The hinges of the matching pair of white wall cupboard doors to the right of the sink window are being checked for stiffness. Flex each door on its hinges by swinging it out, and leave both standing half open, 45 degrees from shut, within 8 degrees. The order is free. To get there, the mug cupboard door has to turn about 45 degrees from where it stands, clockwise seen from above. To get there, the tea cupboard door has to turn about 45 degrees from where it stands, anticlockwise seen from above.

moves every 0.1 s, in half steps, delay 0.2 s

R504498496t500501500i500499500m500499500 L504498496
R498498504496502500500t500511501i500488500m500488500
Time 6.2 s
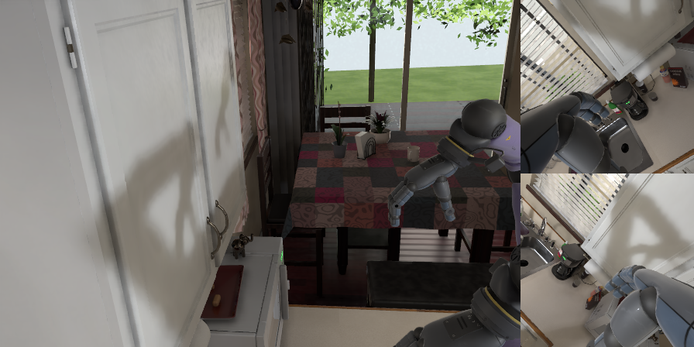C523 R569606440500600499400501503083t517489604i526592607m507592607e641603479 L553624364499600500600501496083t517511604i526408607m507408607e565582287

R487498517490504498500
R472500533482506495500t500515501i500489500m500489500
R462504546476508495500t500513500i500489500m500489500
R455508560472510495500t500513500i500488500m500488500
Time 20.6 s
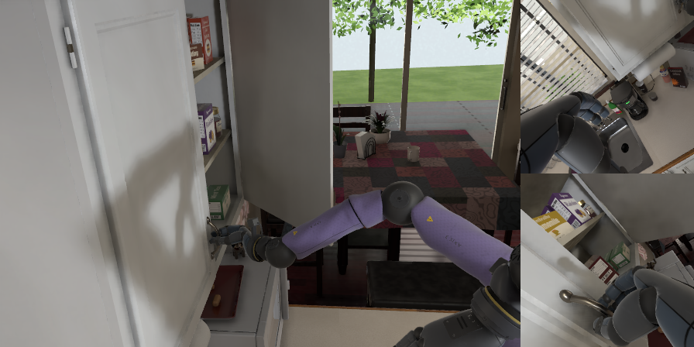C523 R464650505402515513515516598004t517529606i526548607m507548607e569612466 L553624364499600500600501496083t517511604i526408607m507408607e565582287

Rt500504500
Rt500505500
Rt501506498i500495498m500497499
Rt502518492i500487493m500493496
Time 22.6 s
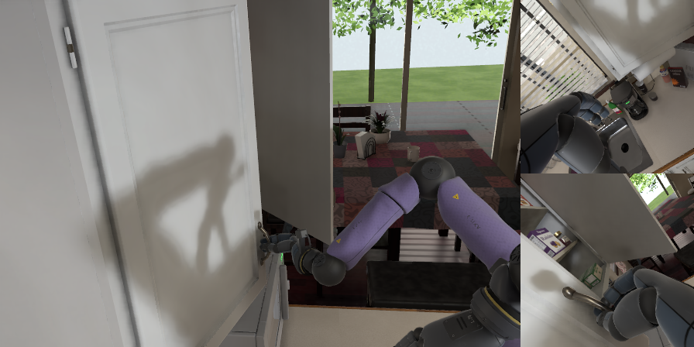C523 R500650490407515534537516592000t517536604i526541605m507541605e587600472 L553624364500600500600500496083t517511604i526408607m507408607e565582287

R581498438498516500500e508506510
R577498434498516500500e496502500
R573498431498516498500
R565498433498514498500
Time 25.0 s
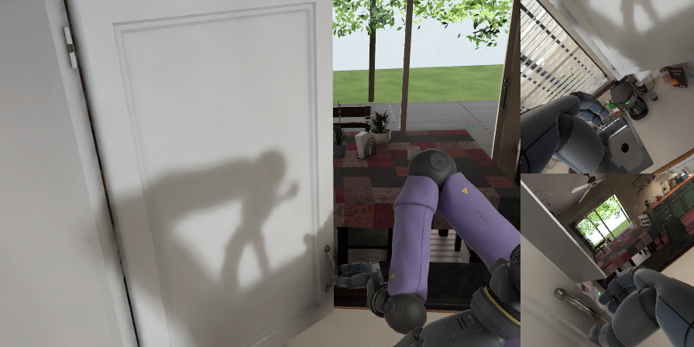C523 R538650456424531557563516576028t516519606i526562607m507562607e583593463 L553624364499600500600500496083t517511604i526408607m507408607e565582287

R537494486485518481500
R532496492487518485500e512482491
R526496495489516487500e513482489
R518496497492510492500
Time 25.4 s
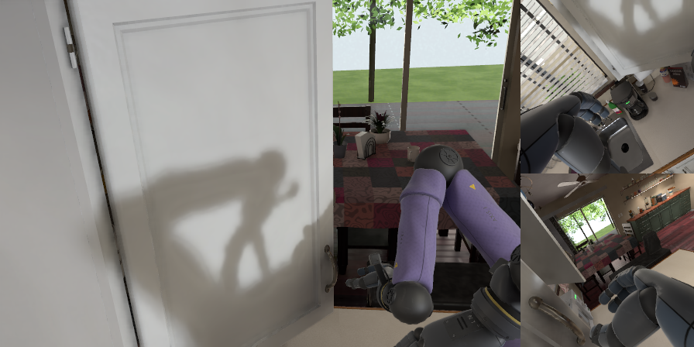C523 R546650454437547561574515565028t516518606i526562607m507562607e586590463 L553624364499600500600500496083t517511604i526408607m507408607e565582287

R512498497496506496500
R508498498
hold
hold
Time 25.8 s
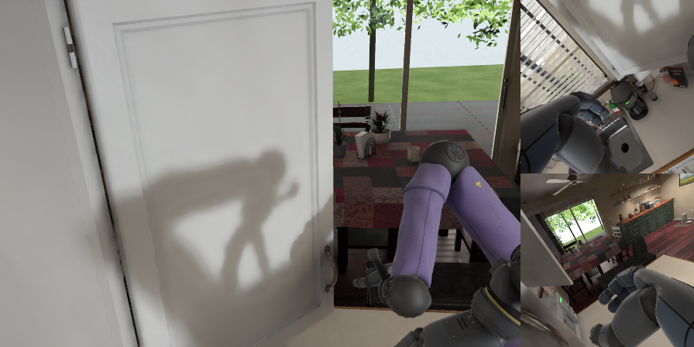C523 R548650454442552563578514560028t516518606i526562607m507562607e587589462 L553624364499600500600500496083t517511604i526408607m507408607e565582287

hold
hold
hold
hold
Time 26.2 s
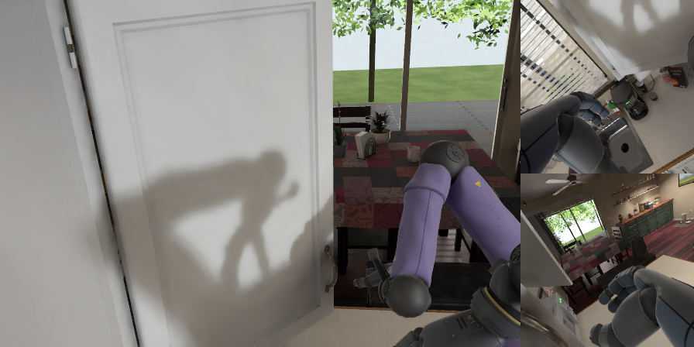C523 R548650454442552563578514561028t516518606i526562607m507562607e587589462 L553624364499600500600500496083t517511604i526408607m507408607e565582287

hold
hold
hold
hold
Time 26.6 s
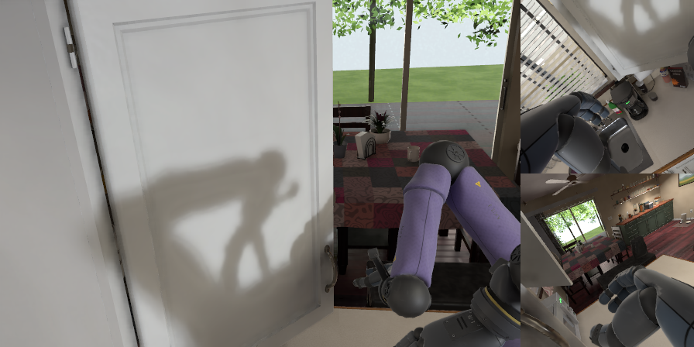C523 R548650454442552563578514561028t516518606i526562607m507562607e587589462 L553624364499600500600501496083t517511604i526408607m507408607e565582287

hold
hold
hold
hold
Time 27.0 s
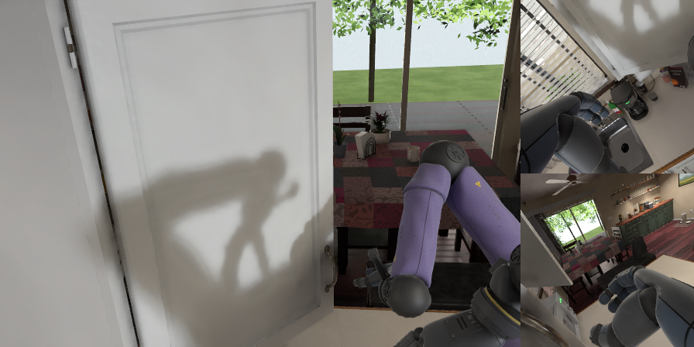C523 R548650454442552563578514561028t516518606i526562607m507562607e587589462 L553624364499600500600501496083t517511604i526408607m507408607e565582287

hold
hold
hold
hold
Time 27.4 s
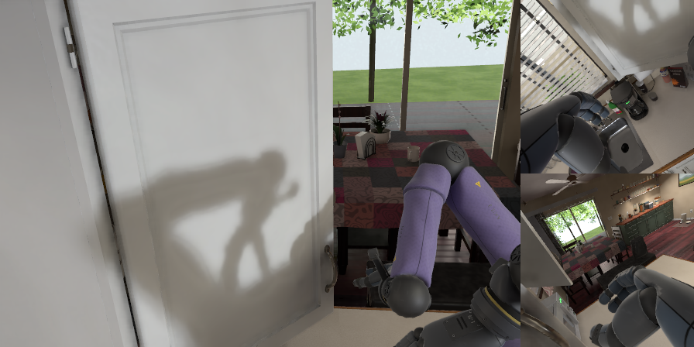C523 R548650454442552563578514561028t516518606i526562607m507562607e587589462 L553624364499600500600501496083t517511604i526408607m507408607e565582287

done
